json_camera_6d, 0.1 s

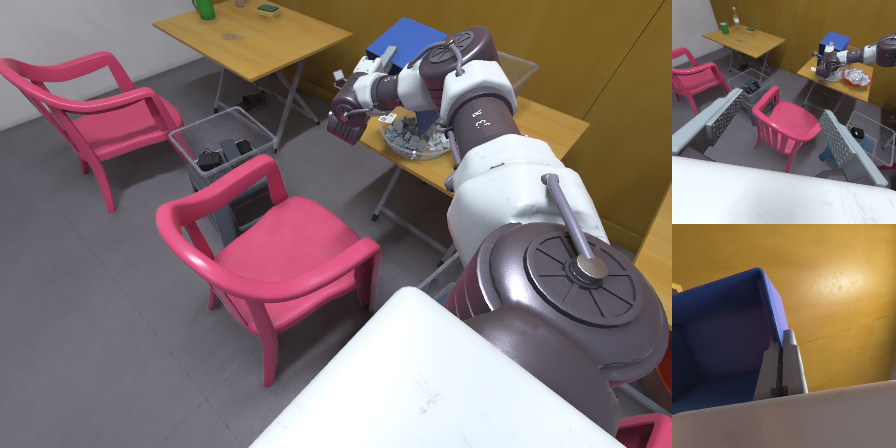R 137 -408 741, 49 -85 21, -31 -40 -86, 2. L -335 -28 231, 24 -48 85, 94 34 -7, 104. Camera 1116, 0 -62 -78
{"right": {"position": [0.137, -0.408, 0.741], "rotation": [-0.813, -0.356, 0.461, -0.314, -0.399, -0.861], "gripper": 0.002}, "left": {"position": [-0.335, -0.028, 0.231], "rotation": [0.255, -0.810, -0.528, 0.936, 0.343, -0.074], "gripper": 0.104}}

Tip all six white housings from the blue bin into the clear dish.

{"right": {"position": [0.141, -0.424, 0.719], "rotation": [-0.831, -0.373, 0.413, -0.205, -0.484, -0.851], "gripper": 0.000}, "left": {"position": [-0.335, -0.028, 0.230], "rotation": [0.255, -0.809, -0.530, 0.936, 0.343, -0.073], "gripper": 0.104}}
